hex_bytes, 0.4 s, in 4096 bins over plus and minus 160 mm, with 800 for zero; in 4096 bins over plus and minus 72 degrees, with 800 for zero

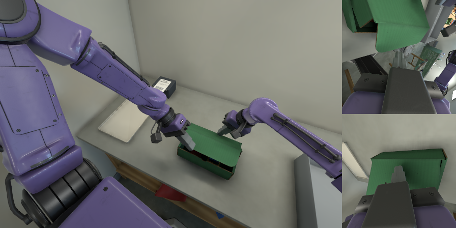R 220 542 372, -37 91 21, 80 42 -43, 0. L 69 467 265, 62 71 -34, 62 -70 -34, 0. Base. Head 34 49. Camera 663, 0 75 66, 100 0 0

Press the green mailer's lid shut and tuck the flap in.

800800800800800800FFF80E893926800800800FEE800800800800800
